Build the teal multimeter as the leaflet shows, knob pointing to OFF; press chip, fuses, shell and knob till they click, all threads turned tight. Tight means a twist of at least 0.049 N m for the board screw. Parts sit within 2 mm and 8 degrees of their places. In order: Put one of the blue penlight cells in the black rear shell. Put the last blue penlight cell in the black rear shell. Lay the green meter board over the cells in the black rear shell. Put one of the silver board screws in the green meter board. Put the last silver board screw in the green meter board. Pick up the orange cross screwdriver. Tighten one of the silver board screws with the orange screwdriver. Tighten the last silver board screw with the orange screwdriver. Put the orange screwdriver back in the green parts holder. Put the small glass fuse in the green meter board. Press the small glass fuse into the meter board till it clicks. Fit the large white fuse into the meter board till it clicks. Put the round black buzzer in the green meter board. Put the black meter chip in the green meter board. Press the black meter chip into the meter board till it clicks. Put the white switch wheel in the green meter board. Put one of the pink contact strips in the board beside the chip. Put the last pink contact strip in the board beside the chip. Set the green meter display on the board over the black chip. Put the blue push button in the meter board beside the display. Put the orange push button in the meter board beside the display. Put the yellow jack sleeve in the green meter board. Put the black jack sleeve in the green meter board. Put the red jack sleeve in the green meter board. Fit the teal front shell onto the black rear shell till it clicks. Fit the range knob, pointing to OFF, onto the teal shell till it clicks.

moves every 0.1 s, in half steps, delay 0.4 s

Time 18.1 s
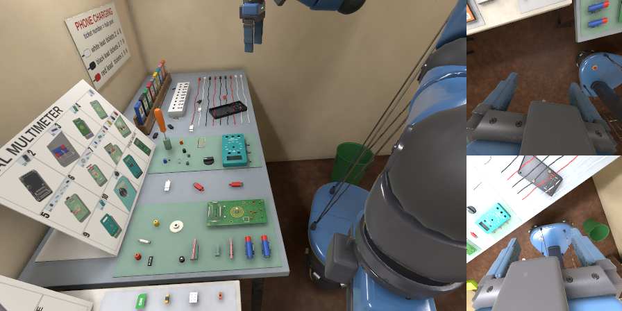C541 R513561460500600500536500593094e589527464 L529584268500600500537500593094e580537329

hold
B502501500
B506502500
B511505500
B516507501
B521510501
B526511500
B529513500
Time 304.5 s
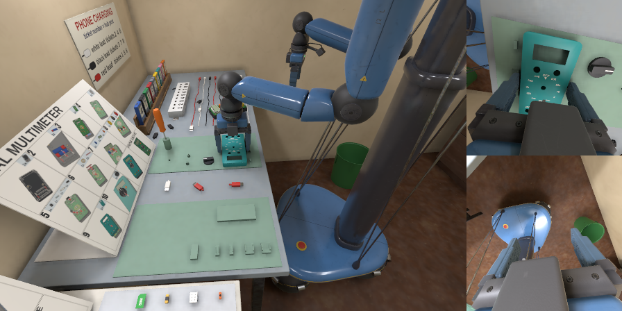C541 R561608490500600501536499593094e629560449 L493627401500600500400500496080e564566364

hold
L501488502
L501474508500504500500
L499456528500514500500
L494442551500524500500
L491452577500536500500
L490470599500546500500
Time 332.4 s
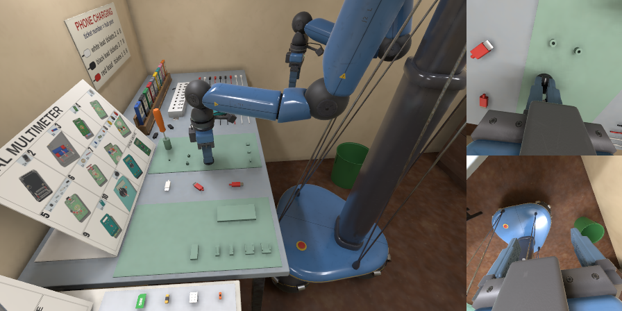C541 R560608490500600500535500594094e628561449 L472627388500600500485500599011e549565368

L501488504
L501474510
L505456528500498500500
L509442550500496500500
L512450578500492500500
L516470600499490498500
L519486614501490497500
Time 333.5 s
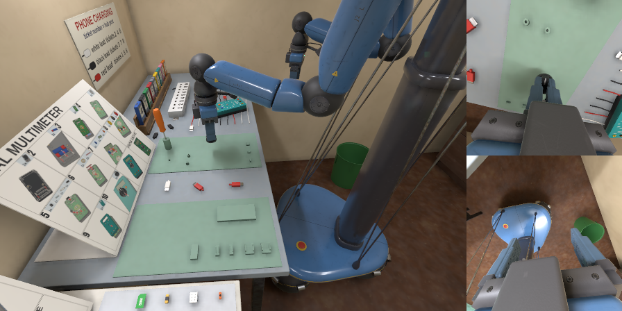C541 R561608490500600500535500594094e628561449 L475615405500600499479501598011e547564372

L523500626502488499500
L521500626503488501500
L521502620501490502500
L517504604500490500500
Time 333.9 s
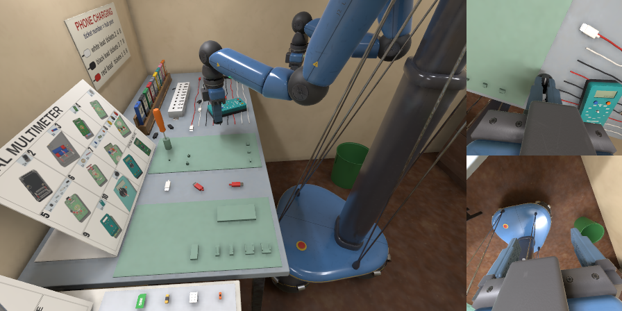C541 R560608490500600500535500594094e628561449 L479614432500600499471501596011e541562382

L514506582502492499500
L508514554
L504520530502496499500
L502514512
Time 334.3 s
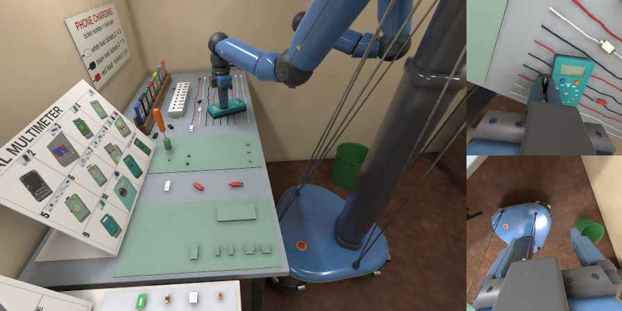C541 R560608490500600500535500594094e628561449 L484614460500600499463501593011e535555398

hold
L500500500
hold
hold
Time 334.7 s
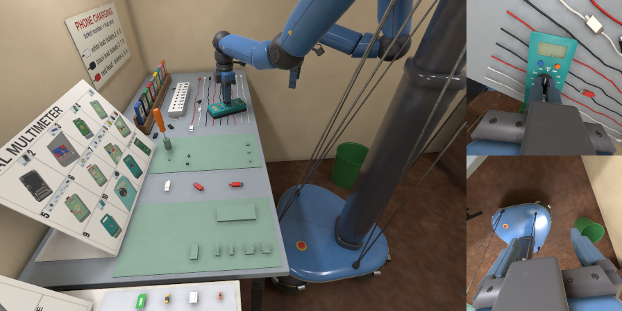C541 R561608490500600500535500594094e628561449 L486617473500600499458501591011e532549408

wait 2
L500504500
L500506500
L500506500
L500508500
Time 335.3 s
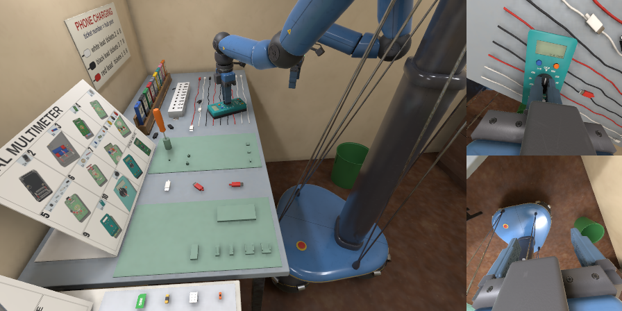C541 R560608490500600500535500594094e628561449 L486618473500600500458500591011e532548409

hold
L502504499
hold
hold
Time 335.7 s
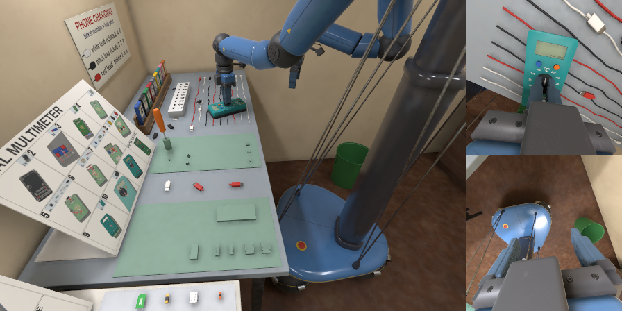C541 R560608490500600500535500594094e628561449 L486619473500600500458500591011e531548409

L500504500
L500506500
L500510500
L499512498
L499514498
